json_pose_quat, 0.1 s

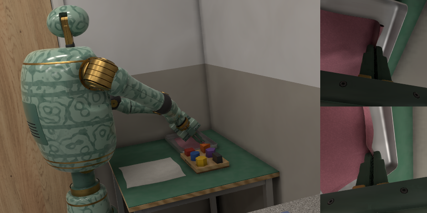R 611 -54 33, 58 -21 -79, 74 -26 62, 3. L 675 104 31, 58 -20 -79, 74 -27 61, 2. Base. Camera -538 -1502 656, 53 82 -22, 82 -56 -12
{"right": {"position": [0.611, -0.054, 0.033], "rotation": [0.266, 0.772, 0.545, 0.188], "gripper": 0.003}, "left": {"position": [0.675, 0.104, 0.031], "rotation": [0.263, 0.773, 0.546, 0.189], "gripper": 0.002}, "base": [0.000, 0.000, 0.000]}

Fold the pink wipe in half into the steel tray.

{"right": {"position": [0.612, -0.054, 0.033], "gripper": 0.020}, "left": {"position": [0.674, 0.104, 0.031], "gripper": 0.020}}
